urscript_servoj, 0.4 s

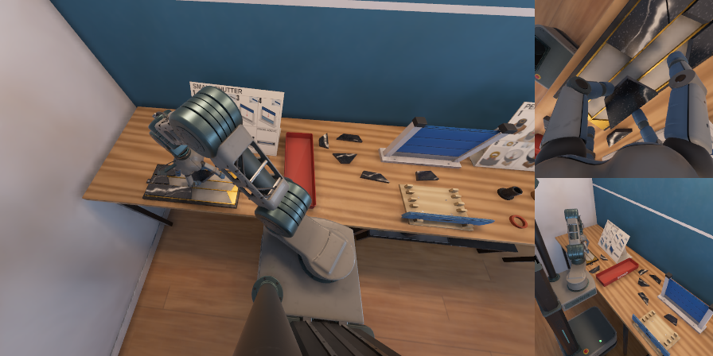R joints -59 -4 34 101 2 47 61, 333 493 855, 1 -3 -100, 100 2 1, 50, tips 0 -35 157, 98 0 156, 0 34 157, -97 0 156. Torso joints 581. Base. Head 6 63. Camera 3 170 1533, 45 4 -89, 10 -100 0
servoj([-1.0320, -0.0665, 0.5855, 1.7598, 0.0314, 0.8234, 1.0599])
rq_move(176)
set_thumb([0.000, -0.035, 0.157])
set_index([0.098, 0.000, 0.156])
set_middle([0.000, 0.034, 0.157])
set_ring([-0.097, 0.000, 0.156])
set_torso([0.581])
set_base([0.000, 0.000, 0.0000])
set_head([0.0975, 1.0998])

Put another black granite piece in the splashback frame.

servoj([-0.8542, -0.3280, 0.5792, 1.7737, -0.1286, 0.8307, 1.2775])
rq_move(199)
set_thumb([0.000, -0.027, 0.155])
set_middle([0.000, 0.020, 0.152])
set_torso([0.580])
set_base([0.000, 0.000, -0.0001])
set_head([0.0953, 1.0988])
